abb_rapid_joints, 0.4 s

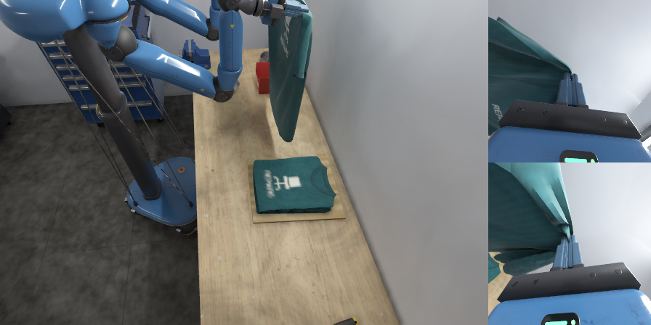R joints 5 54 126 5 -101 90, 651 -241 1593, 98 1 -20, 20 0 98, 3. L joints -6 54 127 -7 -102 -90, 647 182 1591, 98 2 -21, 21 0 98, 2. Torso joints 842. Base. Camera 349 -1059 1991, 10 58 -81, 99 -14 3
T_ROB_R: MoveAbsJ [4.6,53.7,126.0,5.3,-101.2,90.2], vmax, fine, tool0;
T_ROB_R: g_MoveTo 2.9;
T_ROB_L: MoveAbsJ [-6.2,53.6,126.5,-7.1,-102.2,-90.2], vmax, fine, tool0;
T_ROB_L: g_MoveTo 2.2;
Set_torso [842.0];
Set_base [0.0,0.0,0.0];

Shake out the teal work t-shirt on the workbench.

T_ROB_R: MoveAbsJ [4.6,53.6,126.1,5.2,-101.1,90.1], vmax, fine, tool0;
T_ROB_R: g_MoveTo 2.7;
T_ROB_L: MoveAbsJ [-6.2,53.6,126.6,-7.2,-102.2,-90.2], vmax, fine, tool0;
T_ROB_L: g_MoveTo 0.0;
